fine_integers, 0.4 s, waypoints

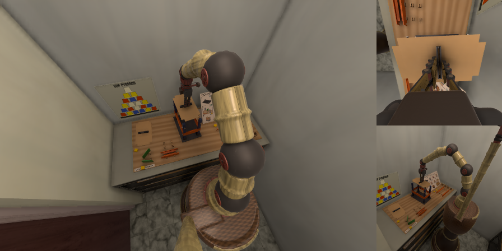R 664 19 338, 4 2 -100, 99 10 4, 12. Base. Camera 46 172 1054, 51 -14 -85, -26 -96 0
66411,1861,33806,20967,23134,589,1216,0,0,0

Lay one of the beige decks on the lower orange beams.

66650,1392,20321,21128,23201,91,0,3,6,0
